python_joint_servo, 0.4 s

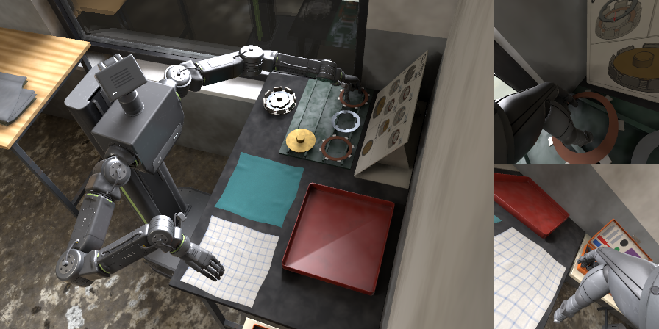R joints 38 78 -22 126 68 -81 40, 460 -332 173, 0 0 -100, 100 0 0, 81, tips 13 -10 103, 18 89 104, 3 90 105, -11 90 102, -24 88 86. L joints 65 57 -66 52 49 -54 74, 626 583 24, 25 -12 -96, -42 -91 0, 34, tips 12 -7 105, 12 -70 106, 5 -37 62, -8 -34 56, -18 -33 50. Torso joints 636. Base. Camera 949 -679 1422, -35 47 -81, 90 42 -14
right.servo_j([0.669, 1.359, -0.386, 2.193, 1.184, -1.410, 0.697])
right.gripper.move(0.081)
right.move_thumb(0.013, -0.010, 0.103)
right.move_index(0.018, 0.089, 0.104)
right.move_middle(0.003, 0.090, 0.105)
right.move_ring(-0.011, 0.090, 0.102)
right.move_little(-0.024, 0.088, 0.086)
left.servo_j([1.137, 1.003, -1.154, 0.908, 0.861, -0.939, 1.287])
left.gripper.move(0.034)
left.move_thumb(0.012, -0.007, 0.105)
left.move_index(0.012, -0.070, 0.106)
left.move_middle(0.005, -0.037, 0.062)
left.move_ring(-0.008, -0.034, 0.056)
left.move_little(-0.018, -0.033, 0.050)
torso.move(0.636)
base.move(0.000, 0.000, 0.000)

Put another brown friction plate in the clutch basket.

left.gripper.move(0.056)
left.move_thumb(0.012, 0.008, 0.105)
left.move_index(0.012, -0.086, 0.105)
left.move_ring(-0.008, -0.034, 0.055)
